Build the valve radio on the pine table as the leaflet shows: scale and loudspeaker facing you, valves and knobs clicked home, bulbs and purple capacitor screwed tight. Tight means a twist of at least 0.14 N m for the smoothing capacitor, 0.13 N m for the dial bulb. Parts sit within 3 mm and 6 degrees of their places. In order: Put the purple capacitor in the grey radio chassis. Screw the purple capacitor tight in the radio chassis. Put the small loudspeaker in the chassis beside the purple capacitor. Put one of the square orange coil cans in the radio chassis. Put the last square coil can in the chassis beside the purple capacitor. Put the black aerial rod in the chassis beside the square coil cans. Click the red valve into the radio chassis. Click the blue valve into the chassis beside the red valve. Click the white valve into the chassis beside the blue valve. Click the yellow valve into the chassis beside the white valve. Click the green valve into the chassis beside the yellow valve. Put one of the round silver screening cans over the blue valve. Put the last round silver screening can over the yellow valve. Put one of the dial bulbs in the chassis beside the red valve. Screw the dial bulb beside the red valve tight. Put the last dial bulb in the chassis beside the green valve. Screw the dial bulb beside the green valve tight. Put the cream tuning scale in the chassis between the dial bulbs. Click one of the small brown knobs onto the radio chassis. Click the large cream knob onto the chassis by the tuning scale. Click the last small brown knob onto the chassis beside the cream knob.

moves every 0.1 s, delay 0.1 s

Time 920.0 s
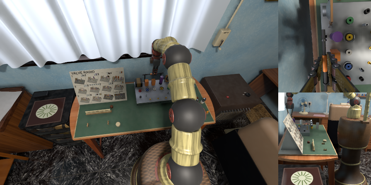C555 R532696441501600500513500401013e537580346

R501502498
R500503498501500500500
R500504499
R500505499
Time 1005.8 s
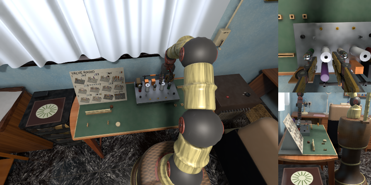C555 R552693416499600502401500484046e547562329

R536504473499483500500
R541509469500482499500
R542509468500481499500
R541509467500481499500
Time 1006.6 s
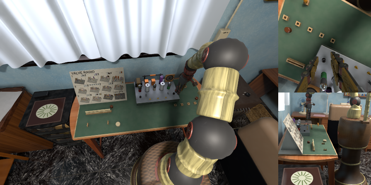C555 R583698393499600501421500439037e562557319

R542510467500481499500
R541511467500481499500
R541510467500481499500
R541510467500480499500
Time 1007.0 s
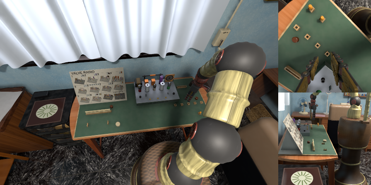C555 R600703381499600501440500420037e570558315

R541510468500481499500
R539511470499482499500
R535512473500484498500
R526518479500487498500
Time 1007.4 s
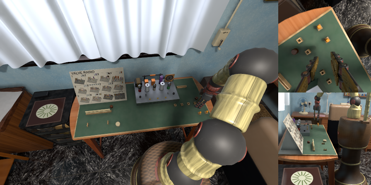C555 R617708368499600501464500407037e580559311

R518521484500491499500
R509520492
R503515496500498499500
R500507499
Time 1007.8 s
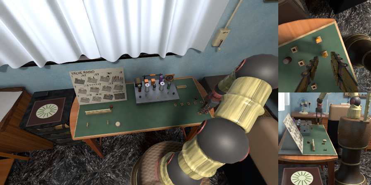C555 R625717362500600501477500403037e586564311

R499501499500500499500
hold
hold
R499507500
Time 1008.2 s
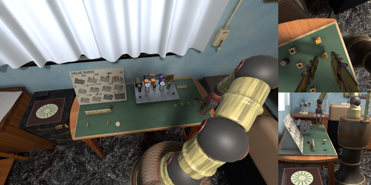C555 R626719361501600501478501402037e587566312

R498515500
R498519500
R499514500
R499508498
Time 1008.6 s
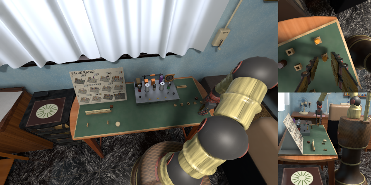C555 R626724362501600500478501402037e588569314

hold
hold
R499497499500500500463
hold
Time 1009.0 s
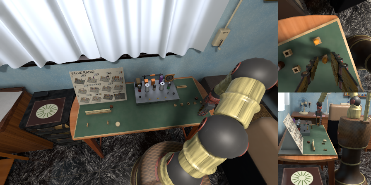C555 R625727362501600500478501402037e589571315

hold
hold
hold
hold
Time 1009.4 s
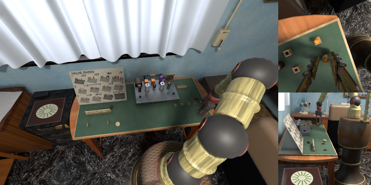C555 R625727362501600500478500402029e589571315

hold
hold
hold
hold
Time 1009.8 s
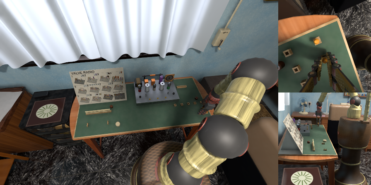C555 R625726362501600500478500402013e589571315

hold
hold
R499491499
R499483499
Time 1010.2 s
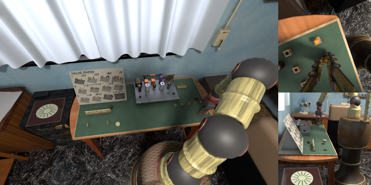C555 R625726362501600500478500402013e589571315

R495473501500498500500
R487470501500495500500
R477474505500491500500
R466482508500487500500
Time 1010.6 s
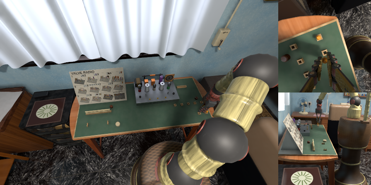C555 R622716363501600501482501402013e585564312

R457489511500483501500
R453491512500481501500
R451493512500480501500
R450493512500480501500
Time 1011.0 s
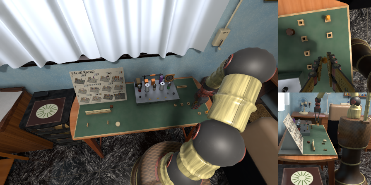C555 R605712367501600501506500400013e575559312

R450493512500480501500
R450492512500480501500
R450493511500480501500
R450493512500480501500
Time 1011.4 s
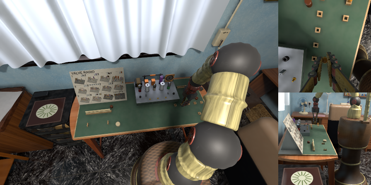C555 R585710373501600500534500406013e564557314

R450493512500480501500
R450493513500480501500
R450493512500480501500
R450493513501480501500
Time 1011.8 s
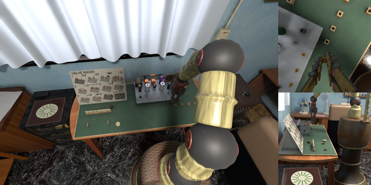C555 R565708378501600500559499420013e554555315

R451493513501480501500
R451493513500480501500
R450493513500480501500
R450493513500480501500
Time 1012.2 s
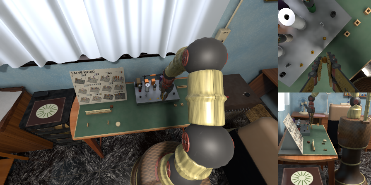C555 R544705384501600500580499440013e544555317

R451493512500480501500
R451493513500480501500
R451493513500480502500
R451494513500480502500
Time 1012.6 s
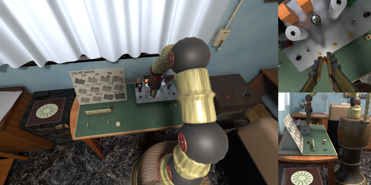C555 R524703389502600500593499465013e535556318

R455496512500482501500
R460499511500484501500
R469508508500487501500
R480517505500491501500
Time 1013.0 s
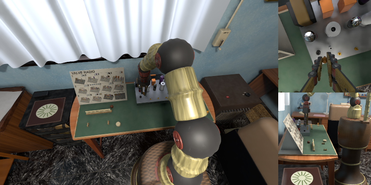C555 R506702394501600500599499489013e526558321

R491519502501495501500
R498515501
R501507499
hold
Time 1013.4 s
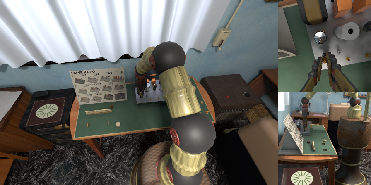C555 R502710395500600500600500495013e522563325

R501498499
hold
hold
hold
R502499500
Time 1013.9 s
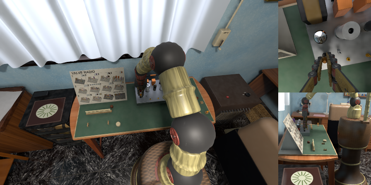C555 R502710395500600501600500495013e522564325

hold
hold
R502498499
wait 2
R501500500
R500501500499500500500
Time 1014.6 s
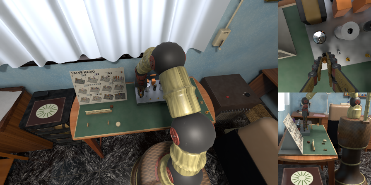C555 R502710395500600501600500495013e522564325

R500502500
R500503499
R501504499
R501505499
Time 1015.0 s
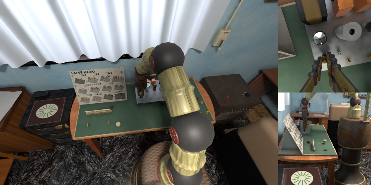C555 R502711395500600500600500495013e522565326

hold
hold
R502501500500523500500
R502501500500546500500
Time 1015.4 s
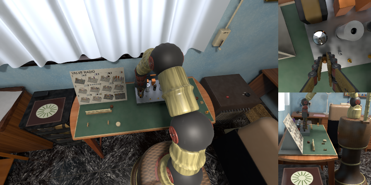C555 R502713395500600500600500495012e522566328

R502501500500557500500
R502501500500558499500
R501500499500558499500
R501500499500558499500
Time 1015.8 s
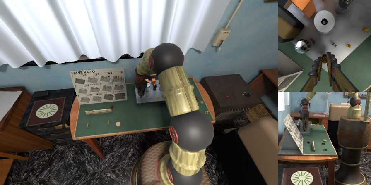C555 R502713395500600500573500431012e522566328

R501500499500558500500
R501500500500558500500
R501500500500558500500
R501500500500558500500
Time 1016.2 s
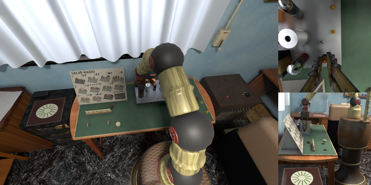C555 R502713395500600500500500400012e522566327

R501500500500558500500
R501500500500558500500
R501500500500559500500
R501500500500559500500
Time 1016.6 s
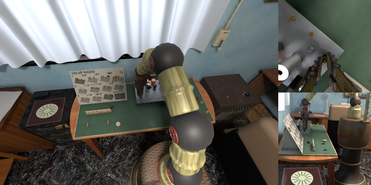C555 R502713395500600500427500431012e522566328

R501500500500558500500
R501500500500558500500
R501500500500558500500
R501500500500558499500
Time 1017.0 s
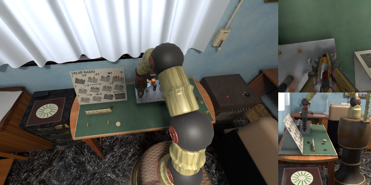C555 R502713395500600500400500507012e522566328

R501500500500558499500
R501500500500558500500
R501500501501559500500
R501500501501559499500
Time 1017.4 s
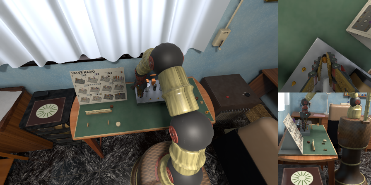C555 R502713395500600500436500577012e522566328

R501499501500558499500
R501499501500558500500
R502499500501558500500
R502499500501558499500
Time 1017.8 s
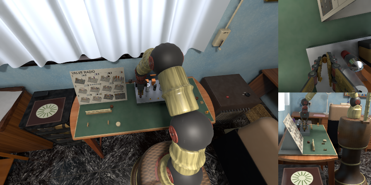C555 R502713395500600499513501599012e522566328

R502499500500558499500
R502499500500555499500
R502499500500536500500
hold
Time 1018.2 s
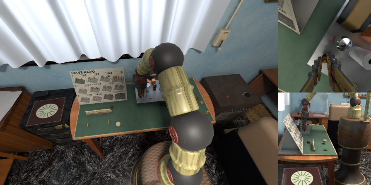C555 R502713395500600500580500559012e522566328

R502499500500503500500
hold
hold
R502499500500500499510
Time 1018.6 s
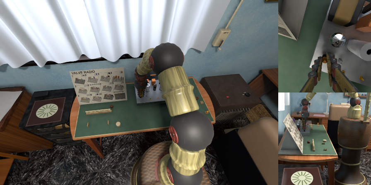C555 R502713395499600500587501548012e522566328

hold
hold
R502499500
hold
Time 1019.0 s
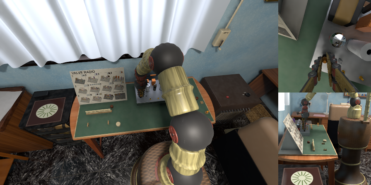C555 R502713395500600500587500548013e522566328

hold
R501498499500496500500
R501498499500478501500
R501498499500459501500
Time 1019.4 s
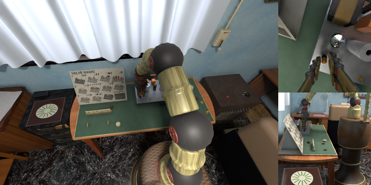C555 R502713395500600500587500550023e522566327

R501498499500448501500
R501498499500446500500
R501499499500446501500
R501499499500446501500
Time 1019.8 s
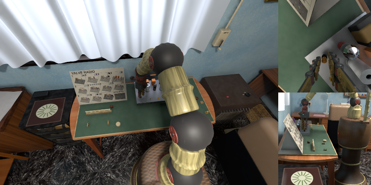C555 R502713395500600500538500592023e522566327

R501499499500446501500
R501498499500445501500
R501498499500445501500
R502498500500446500500
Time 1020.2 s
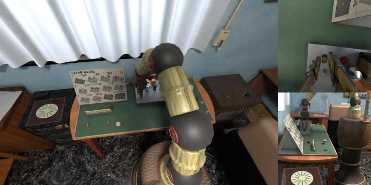C555 R502713395500600500463500593023e522566327

R502498500501446500500
R501498499500446501500
R501498499500446501500
R501499499500446501500
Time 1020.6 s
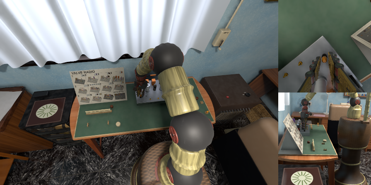C555 R502713395500600500409500540023e522566327

R501499499500445500500
R501498499500445500500
R501498500500446501500
R501498499500446501500
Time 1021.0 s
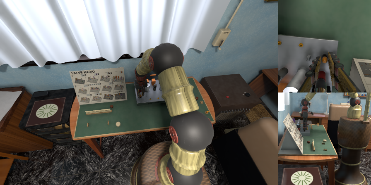C555 R502713395500600500406500465023e522566327

R501499499500446500500
R501498499500446500500
R501498499500446501500
R501498500500445501500
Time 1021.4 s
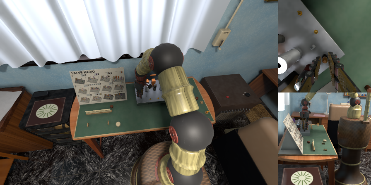C555 R502713395500600500457500410023e522566327

R501499500500445501500
R501499499500449501500
R501498499501468500500
R501498499501487500500
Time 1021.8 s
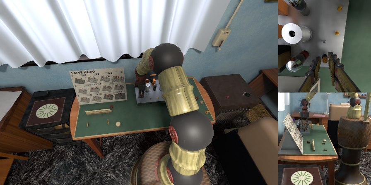C555 R502713395500600499531499405023e522566328

R501498499
R502499499500500500477
hold
R501498499
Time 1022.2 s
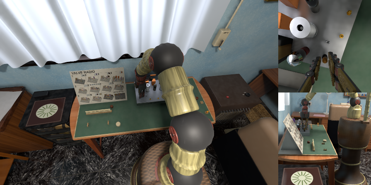C555 R502713395500600500542500409023e522566327

hold
hold
hold
hold
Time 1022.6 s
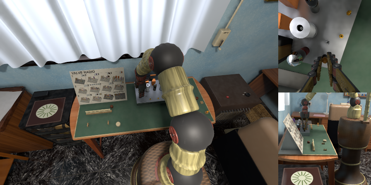C555 R502713395500600500542500409014e522566327

hold
R501498500500504500500
R501498500500522500500
R501498500500541500500
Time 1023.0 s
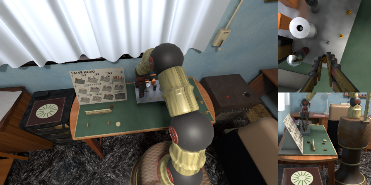C555 R502713395500600500540500409013e522566327

R501498500500552500500
R501498500500554500500
R501498500500554500500
R501498500500554500500
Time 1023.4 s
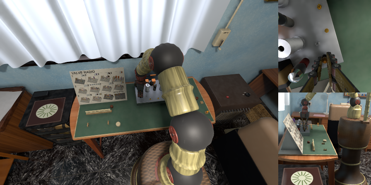C555 R502713395500600500476500403013e522566327

R501498500500554500500
R501498500501555500500
R500498500501555499500
R500498500500554499500
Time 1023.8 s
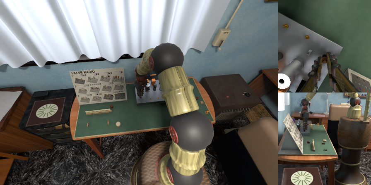C555 R502713395500600500415500447013e522566327

R501498501500554500500
R501498501501554500500
R501498501501554500500
R501498501501554499500
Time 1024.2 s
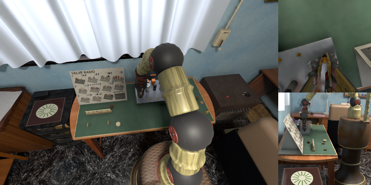C555 R502713395500600500402500521013e522566328

R501498501500555500500
R501498501500555500500
R501498501501555499500
R501498501501554499500
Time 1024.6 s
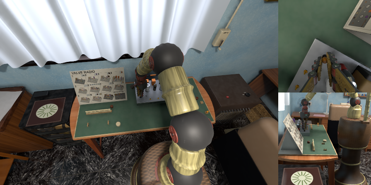C555 R502713395499600499445500584013e522566328

R501497501501554499500
R502497501500554500500
R502497501500554499500
R502497500500554499500
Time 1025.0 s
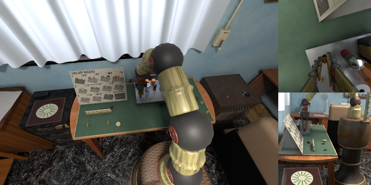C555 R502714395500600500519500598013e522566328

R502497500501554499500
R502497500501551499500
R502497500500533500500
R502497500500513500500
